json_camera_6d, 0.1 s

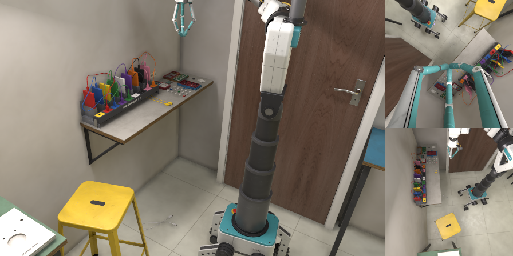R -44 -449 1563, -4 85 52, -92 -23 31, 0, tips 0 -6 199, 6 3 200, -4 4 200. Base. Camera 1737, 4 -85 -52
{"arm": {"position": [-0.044, -0.449, 1.563], "rotation": [-0.387, 0.471, -0.793, -0.921, -0.233, 0.311], "gripper": 0.000, "thumb": [0.000, -0.006, 0.199], "index": [0.006, 0.003, 0.200], "middle": [-0.004, 0.004, 0.200]}, "base": [0.000, 0.000, 0.000]}

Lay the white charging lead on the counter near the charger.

{"arm": {"position": [-0.037, -0.399, 1.580], "rotation": [-0.236, 0.500, -0.833, -0.971, -0.156, 0.182], "gripper": 0.014, "thumb": [0.000, -0.015, 0.199], "index": [0.012, 0.007, 0.200], "middle": [-0.012, 0.008, 0.200]}, "base": [0.000, 0.000, 0.000]}
